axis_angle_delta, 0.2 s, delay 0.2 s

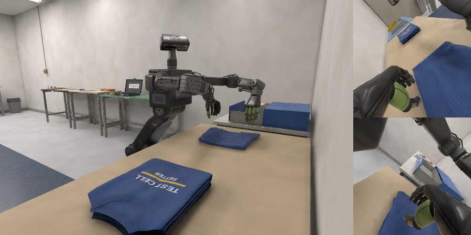R 268 90 944, -2 16 -99, 0 99 16, 37, tips 15 21 124, 21 73 125, 4 73 125, -12 72 122, -28 75 109. L 509 106 943, 0 0 -100, 0 100 0, 36, tips 15 -21 124, 21 -72 125, 4 -72 126, -13 -73 121, -27 -75 109. Base. Camera 779 -1130 1202, -53 82 -21, 84 54 0

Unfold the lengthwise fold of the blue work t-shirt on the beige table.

right position: -0.4 7.0 -0.4; rotation: -1.00 -0.04 -0.01 4.7; thumb: 0.0 0.0 0.0; index: 0.0 0.1 0.0; middle: 0.0 0.0 0.0; ring: 0.0 0.0 0.0; little: 0.0 0.0 0.0
left position: 0.3 7.4 -0.4; rotation: -1.00 0.04 -0.01 6.8; gripper: 3.6; thumb: 0.0 0.0 0.0; index: 0.0 -0.1 0.0; middle: 0.0 0.0 0.0; ring: 0.0 0.1 0.0; little: 0.0 0.0 0.0
base: 0.0 0.0 0.0
